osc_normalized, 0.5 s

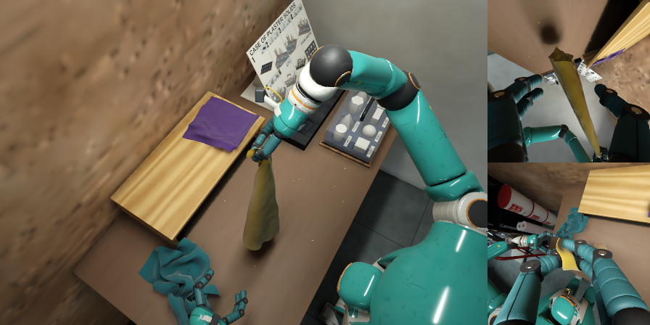R 476 -46 527, 31 51 -80, 34 -85 -41, 0, tips 0 -3 143, 12 -2 145, -12 2 146. L 431 180 243, 22 -85 -47, 91 1 41, 80, tips 0 49 145, 12 -48 147, -12 -48 147. Base. Camera 278 268 1121, 31 -41 -86, -83 -55 -4

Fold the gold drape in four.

[0.001, -0.006, 0.005, -0.229, -0.254, 0.385, 1.00, 0.000, 0.000, 0.000, 0.000, 0.000, 0.000, 0.000, 0.000, 0.000, -0.013, 0.005, -0.021, -0.060, 0.016, 0.004, -0.27, 0.000, 0.000, 0.000, 0.000, 0.000, 0.000, 0.000, 0.000, 0.000, 0.000, 0.000, 0.000]
